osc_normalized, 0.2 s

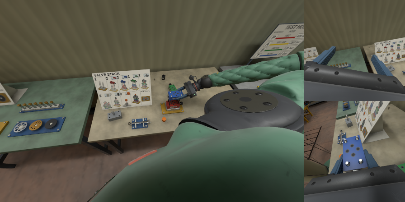R 390 -459 172, 40 75 -53, 88 -47 -1, 54. L 636 371 528, 80 -52 -30, -60 -72 -34, 110. Base. Head -35 54. Camera 115 -43 738, 48 -34 -81, -57 -82 0

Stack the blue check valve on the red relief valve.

[0.005, -0.003, -0.205, 0.000, 0.000, 0.000, 0.20, 0.005, -0.006, -0.001, 0.000, 0.000, 0.000, -1.00, 0.000, 0.000, 0.000, 0.000, 0.000]
